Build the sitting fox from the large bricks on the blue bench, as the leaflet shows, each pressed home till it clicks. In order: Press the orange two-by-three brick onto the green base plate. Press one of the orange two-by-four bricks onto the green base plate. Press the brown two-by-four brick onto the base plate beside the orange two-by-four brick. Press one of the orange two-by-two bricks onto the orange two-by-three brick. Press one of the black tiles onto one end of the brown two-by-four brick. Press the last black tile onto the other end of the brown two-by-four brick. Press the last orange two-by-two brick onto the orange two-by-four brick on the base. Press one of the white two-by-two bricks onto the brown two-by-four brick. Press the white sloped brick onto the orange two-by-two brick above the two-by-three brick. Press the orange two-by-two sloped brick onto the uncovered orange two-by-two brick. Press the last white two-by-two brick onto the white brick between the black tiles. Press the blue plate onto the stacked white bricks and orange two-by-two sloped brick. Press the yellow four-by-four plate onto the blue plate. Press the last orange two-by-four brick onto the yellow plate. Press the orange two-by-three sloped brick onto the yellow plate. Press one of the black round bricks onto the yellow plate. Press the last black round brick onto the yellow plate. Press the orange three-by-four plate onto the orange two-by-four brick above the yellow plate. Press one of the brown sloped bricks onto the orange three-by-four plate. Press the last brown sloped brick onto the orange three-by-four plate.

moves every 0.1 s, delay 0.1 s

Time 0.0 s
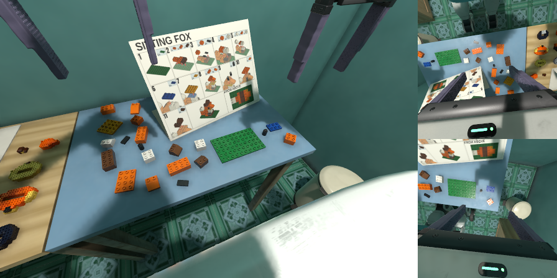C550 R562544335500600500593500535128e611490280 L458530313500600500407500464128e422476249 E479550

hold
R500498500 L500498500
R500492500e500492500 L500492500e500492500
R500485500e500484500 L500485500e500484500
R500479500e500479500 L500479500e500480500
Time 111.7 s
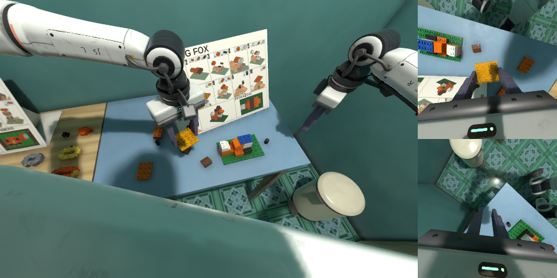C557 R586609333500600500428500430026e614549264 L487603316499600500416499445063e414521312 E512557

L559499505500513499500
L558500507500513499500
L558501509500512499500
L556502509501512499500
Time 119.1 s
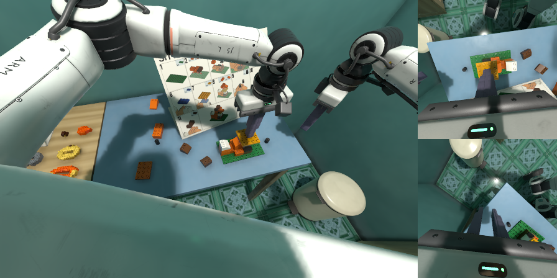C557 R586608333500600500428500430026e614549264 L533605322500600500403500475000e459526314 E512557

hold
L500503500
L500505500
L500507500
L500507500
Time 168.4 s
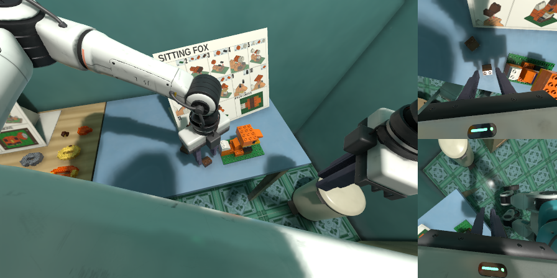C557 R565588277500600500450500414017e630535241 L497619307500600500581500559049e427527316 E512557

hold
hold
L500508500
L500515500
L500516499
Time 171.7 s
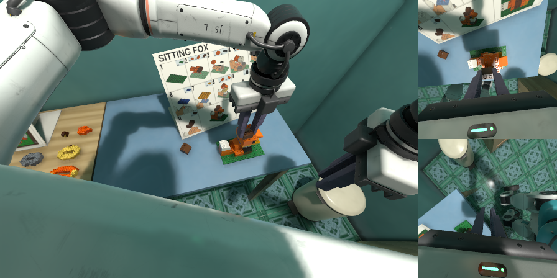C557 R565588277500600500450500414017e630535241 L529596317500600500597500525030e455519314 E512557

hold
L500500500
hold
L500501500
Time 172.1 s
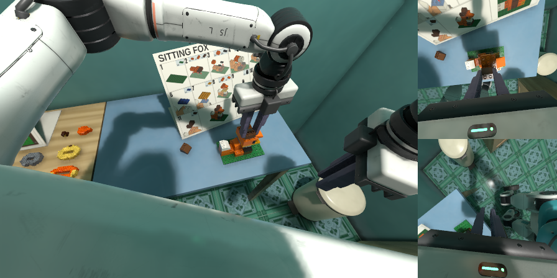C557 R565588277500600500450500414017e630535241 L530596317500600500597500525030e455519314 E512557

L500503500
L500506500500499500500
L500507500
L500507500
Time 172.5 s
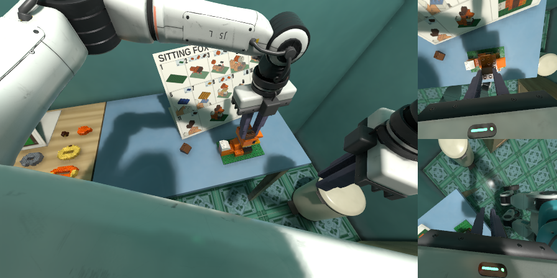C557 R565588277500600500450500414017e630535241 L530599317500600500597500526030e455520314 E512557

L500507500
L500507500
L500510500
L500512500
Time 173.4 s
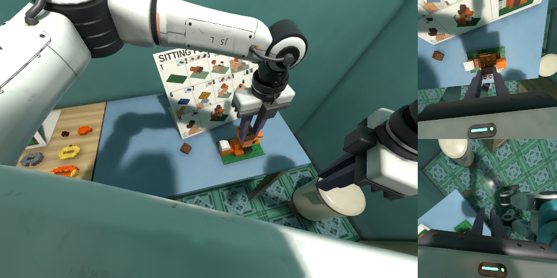C557 R565588277500600500450500414017e630535241 L530600317500600500597500526030e456521315 E512557

L500498500500500499500
hold
hold
hold
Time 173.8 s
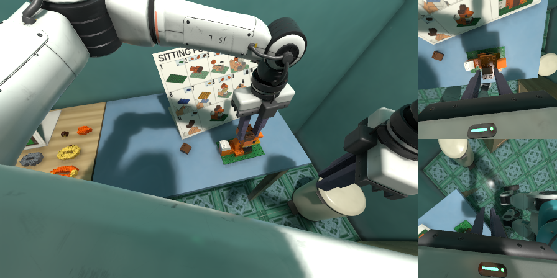C557 R565588277500600500450500414017e630535241 L530600317500600500597500526038e455521315 E512557

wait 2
L499489500
L496480500500499500500
L484482501500494500500
L469490502500488500506
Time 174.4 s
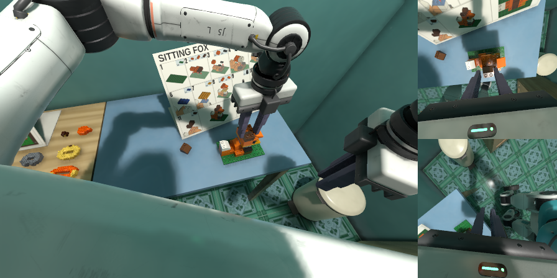C557 R565588277500600500450500414017e630535241 L528594317500600500596499527038e452518315 E512557

L454499503500481500500
L445507503500477501510
L444517503499475501500e450501498
L446525503499474500500e451505495
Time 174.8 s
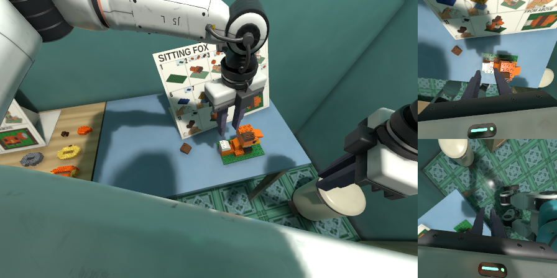C557 R565588277500600500450500414017e630535241 L508595318500600501584499555048e430516315 E512557

L450531503500474500500
L453535502500476501500
L461534501499479501500
L469530501499482500500
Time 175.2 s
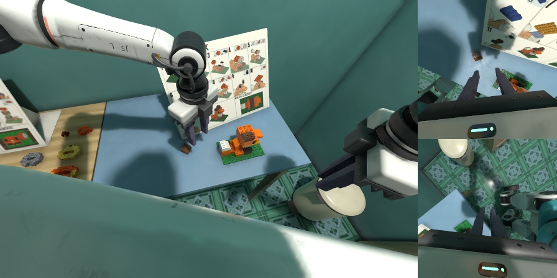C557 R565588277500600500450500414017e630535241 L486609319500600500557499582048e412522312 E512557

L479524501500488501500
L487518501500493501500
L494510501
hold
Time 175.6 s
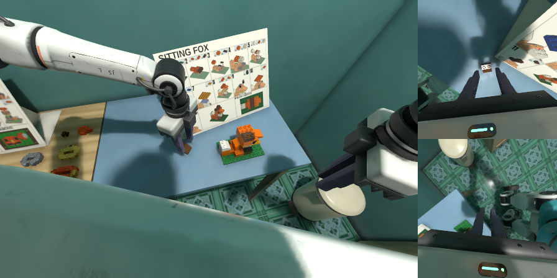C557 R565588277500600500450500414017e630535241 L478619320500600500543500590048e408526310 E512557

hold
hold
L500507500
L500514500
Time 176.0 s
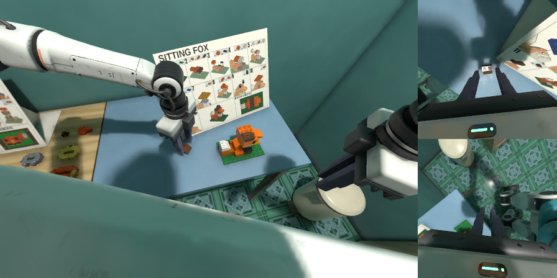C557 R565588277500600500450500414017e630535241 L478620320500600500543500590048e408527311 E512557

L500516500
L501513500
L501508500
L500502500
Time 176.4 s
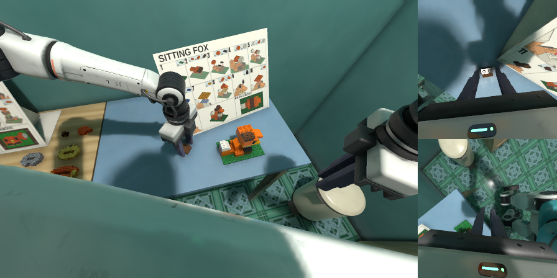C557 R565588277500600500450500414017e630535241 L478626320500600500543500590048e409530311 E512557

hold
L500500500500500500460
L500500500500500500460
L500501500500500500460
L500501500500500500460
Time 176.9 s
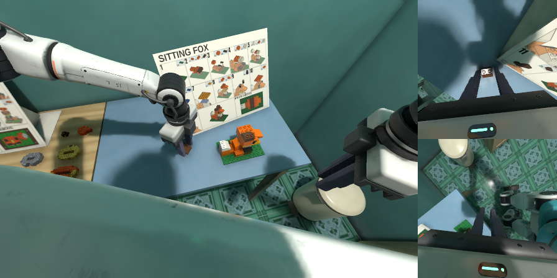C557 R565588277500600500450500414017e630535241 L478626320500600500543500590031e409530311 E512557

L500501500500500500490
L500501500500500500490
L500501500500500500490
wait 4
L505490501500503500500e503491501
L512479501500508500500
L525471503500515500500
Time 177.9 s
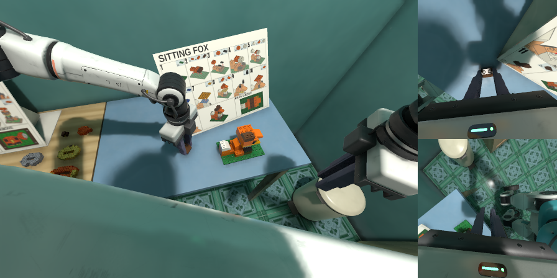C557 R565588277500600500450500414017e630535241 L480623320500600500546500589030e411527312 E512557

L537468505500520500500
L544468505500523500500
L547469505500524500500
L548471505500524500500
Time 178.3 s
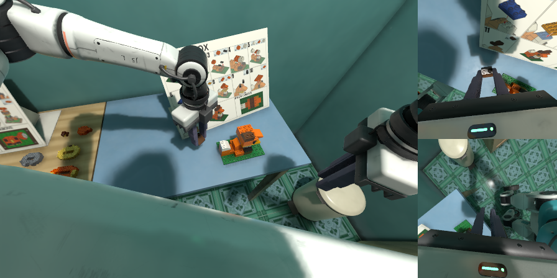C557 R565588277500600500450500414017e630535241 L499607322500600500574501567030e426522315 E512557

L548472506500524499500
L547473506501523499500
L544476505501521499500
L537483504500517500500
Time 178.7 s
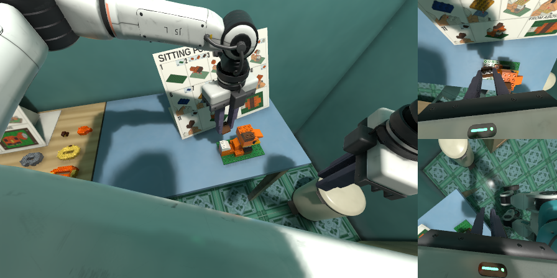C557 R565588277500600500450500414017e630535241 L517597324500600500591500541030e445519316 E512557

L530491503500512500500
L518503502501507499500
L506512501
L500510501
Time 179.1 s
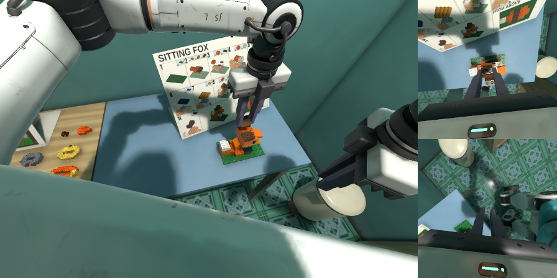C557 R565588277500600500450500414017e630535241 L527595325500600500597500525030e454520315 E512557

hold
hold
hold
L500503498
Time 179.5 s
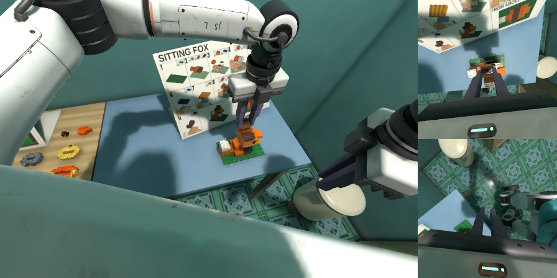C557 R565588277500600500450500414017e630535241 L527596325500600500597500526030e453520315 E512557

L501506496500499500500
L501507497
L501507499
L500507500
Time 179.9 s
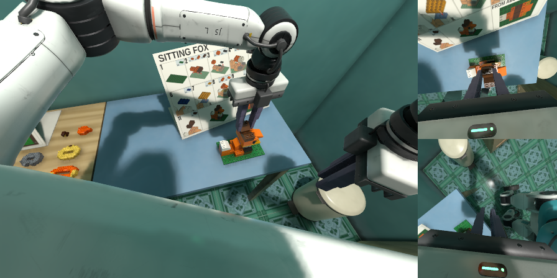C557 R565588277500600500450500414017e630535241 L528599324500600500596500526030e454522315 E512557

L500508500
L500510500
L500511500
L500510500
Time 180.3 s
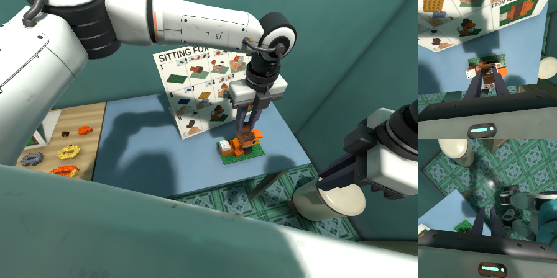C557 R565588277500600500450500414017e630535242 L528600325500600500596500526030e454522315 E512557

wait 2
L500505500
L500501500500500500510
L500499500500500500508
L500498500
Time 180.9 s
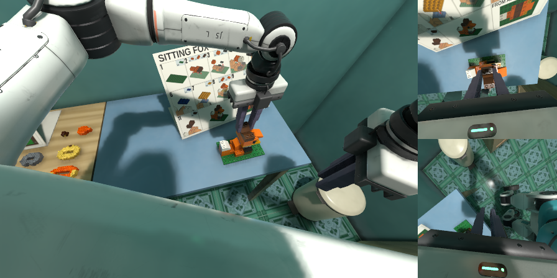C557 R565588277500600500450500414017e630535241 L528600324500600500596500526030e454522315 E512557

hold
hold
hold
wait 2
L500490500
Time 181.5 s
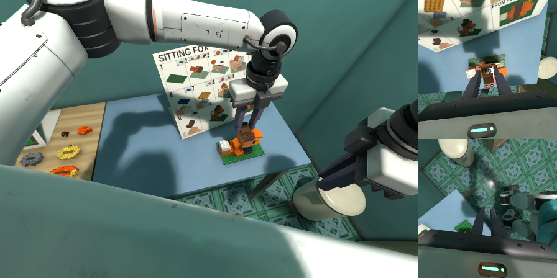C557 R565588277500600500450500414017e630535241 L528599324500600500596500526038e454522315 E512557

L498480500500500500509
L488476499
L475476499499500500522
L463477498e463483500
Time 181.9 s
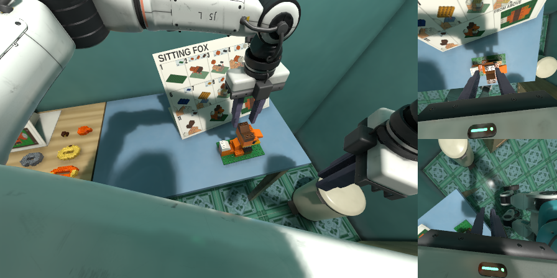C557 R565588277500600500450500414017e630535241 L522590324500600500596500526060e448517315 E512557

L456478497
L457482497
L462487498
R500500500 L472494499
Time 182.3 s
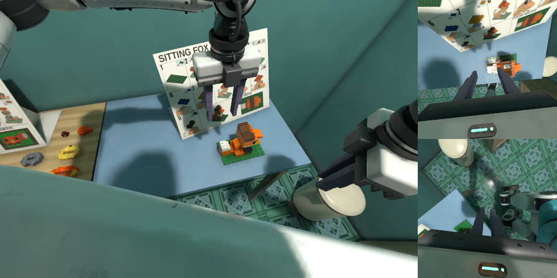C557 R565588277500600500450500414017e630535241 L504582323501600500596499527060e429512314 E512557

L482500499500500501500
L491502499
hold
hold
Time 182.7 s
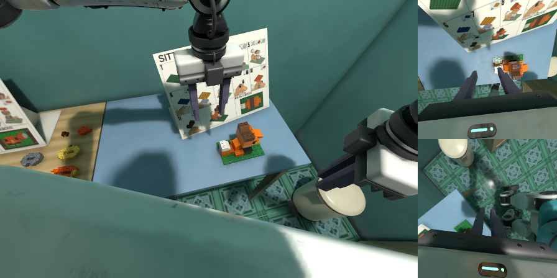C557 R565588277500600500450500414017e630535241 L499582323500600500596500527060e425512313 E512557

hold
hold
hold
hold
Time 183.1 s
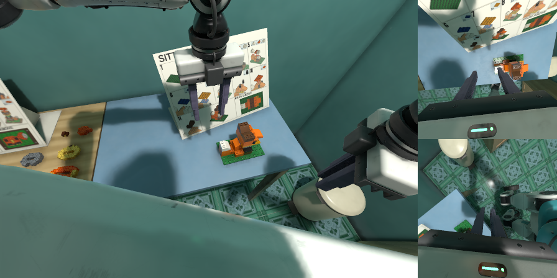C557 R565588277500600500450500414017e630535241 L499582323500600500596500527060e425512313 E512557

hold
hold
hold
hold
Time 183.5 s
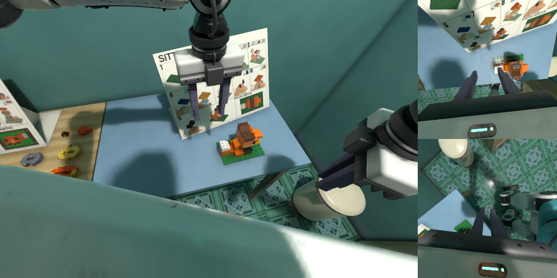C557 R565588277500600500450500414017e630535241 L499582323500600500596500527060e425512313 E512557

done
